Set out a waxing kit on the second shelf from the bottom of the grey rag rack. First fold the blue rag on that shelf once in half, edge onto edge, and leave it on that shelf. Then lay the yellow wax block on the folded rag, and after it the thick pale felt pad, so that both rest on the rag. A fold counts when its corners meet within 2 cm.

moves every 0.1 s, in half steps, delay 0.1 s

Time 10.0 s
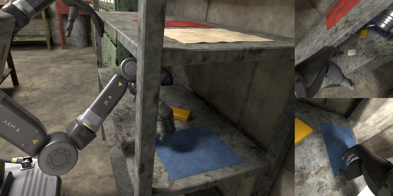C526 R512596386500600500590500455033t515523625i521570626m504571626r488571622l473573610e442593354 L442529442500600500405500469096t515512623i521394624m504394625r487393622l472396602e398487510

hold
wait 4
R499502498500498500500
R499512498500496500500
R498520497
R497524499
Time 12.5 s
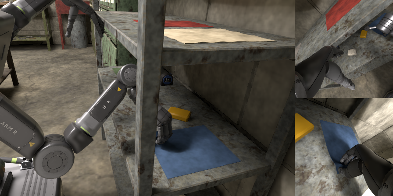C526 R512600386500600500590500457012t515531624i521558626m504558625r488559622l472560610e439595353 L442529442500600500405500469096t515512623i521394624m504394625r487393622l472396602e398487510

Rt500505500i500494500m500495500r500494500l500494500
Rt500505500i500494500m500495500r500494500l500494500
Rt500505500i500494499m500495500r500494500l500494500
Rt500505500i500494499m500495500r500494500l501495499
Rt500505500m500495500r500495500
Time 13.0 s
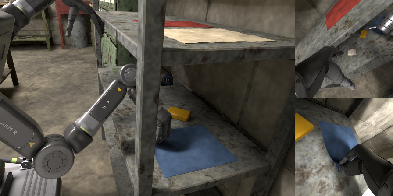C526 R512600386500600500590500457000t515537625i521551626m504551626r487550622l472551610e439595353 L442529442500600500405500469096t515512623i521394624m504394625r487393622l472396602e398487510

Rt501502500i500498500m500499500
Rt501509497i499494498m500498499l500499500
Rt502516494i499490496m500496497
Rt502521492i499488495m501494497
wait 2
Rt502519493
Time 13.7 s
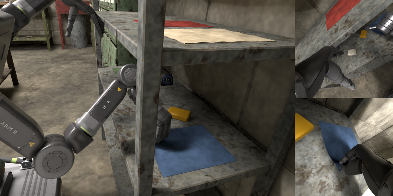C526 R512600386500600500590500457000t515539624i523550626m505549625r488547622l473549609e439595353 L442529442500600500405500469096t515512623i521394624m504394625r487393622l472396602e398487510

hold
R503496498498498497500
R515480498496496493500
R526462496494494487500
R531448497493494485500
R526456496494496487500
R514474496497498492500
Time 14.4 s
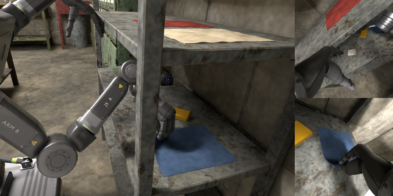C526 R518593385508600496592491461000t515539625i523550626m505550626r488547622l473549609e444591352 L442529442500600500405500469096t515512623i521394624m504394625r487393622l472396602e398487510

hold
hold
R498498501
hold
hold
hold
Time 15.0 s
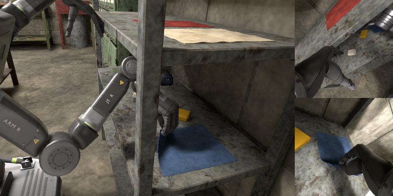C526 R519592385510599496592489461000t515539625i523550626m505550626r488547622l473549609e444591352 L442529442500600500405500469096t515512623i521394624m504394625r487393622l472396602e398487510

R498498501
hold
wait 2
R524486490499488494500
R551474483496478486500
R570464476496470482500
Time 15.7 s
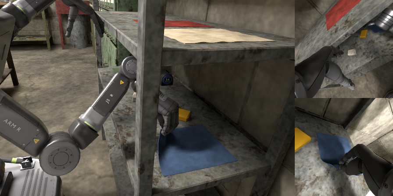C526 R522590384512599495593487465000t515539625i523550626m505550626r488547622l473549609e445590350 L442529442500600500405500469096t515512623i521394624m504394625r487393622l472396602e398487510

R571466477496468482500
R571466482497466480500
R571470489497464480500
R569474502500464481500
R565478509502464485500
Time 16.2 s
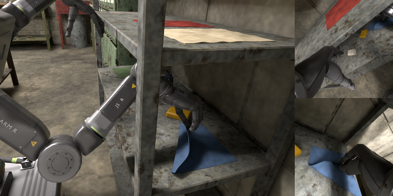C526 R538584380527596497596473490000t515539625i523550626m505550626r488547622l473549609e449586343 L442529442500600500405500469096t515512623i521394624m504394625r487393622l472396602e398487510

R562482516502462485500
R555486517502462487500
R541494524499464494500
R526502531498464504500
R509512537496464509500
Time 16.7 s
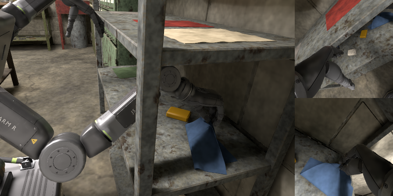C526 R553580385535593508591464522000t515539624i523550626m505550626r488547622l473549609e456579339 L442529442500600500405500469096t515512623i521394624m504394625r487393622l472396602e398487510

R498518539495466515500
R490522541493466516500
R489520540493468516500
R491512527497478511500
Rm500494497
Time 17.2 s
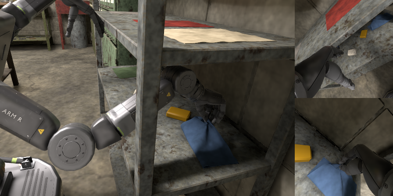C526 R553585394522597511585476546000t515539624i523550626m505550626r488547622l473549609e459574341 L442529442500600500405500469096t515512623i521394624m504394625r487393622l472396602e398487510

hold
hold
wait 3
R498496497
hold
hold
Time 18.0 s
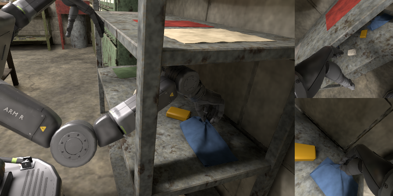C526 R552586395519597512584478550000t515539624i523550626m504550626r488547622l473549609e460573341 L442529442500600500405500469096t515512623i521394624m504394625r487393622l472396602e398487510

R498498501
hold
R497502502
R493516507496498505500
R485534514494496509500
R483544518491496512500
R483548518491496512500
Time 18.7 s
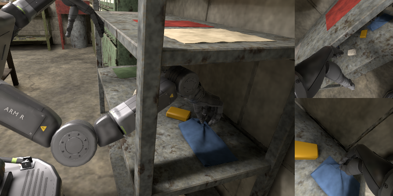C526 R551590397515598509584482552000t515539624i523550626m504550626r488547622l473549609e460574343 L442529442500600500405500469096t515512623i521394624m504394625r487393622l472396602e398487510

R484540517493496511500
R487532513494498509500
R490518506
hold
hold
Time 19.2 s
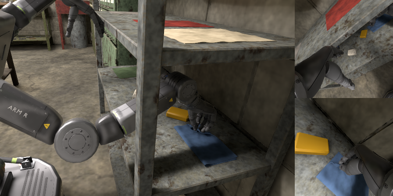C526 R548599399508600504584491554000t515540624i523550626m504550626r488547622l473549609e460574345 L442529442500600500405500469096t515512623i521394624m504394625r487393622l472396602e398487510

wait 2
Rt502516494i497491496m500496498r500501500l499502500
Rt501505497i498500499m500504499r500508500l497508501
Rt501493499i499513501m500512500r500515500l499515501
Rt501488501i499515501m500512500r500516500l500517500
Rt501486501i499516500m500513500l502511499
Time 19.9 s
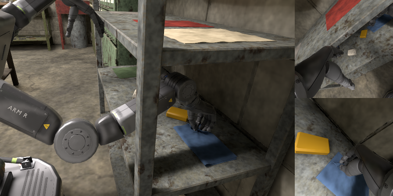C526 R548599399508600504584491554009t515535624i522560626m504559625r487560622l471562610e460574345 L442529442500600500405500469096t515512623i521394624m504394625r487393622l472396602e398487510

Rt500492501i499506499m500507500r500506500l501506499
Rt500498500i500501499l501502500
hold
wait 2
R509496499502498496500
R521494499506498494500
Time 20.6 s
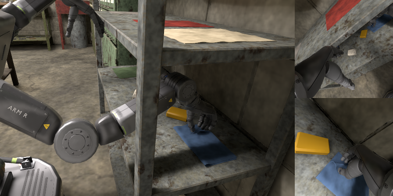C526 R548599399508600505584491554022t515528624i521566625m504566625r487566622l472568609e460574345 L442529442500600500405500469096t515512623i521394624m504394625r487393622l472396602e398487510

R528494511507498493500
R529496527505500492500
R528496541503500493500
R527498544
R524498546
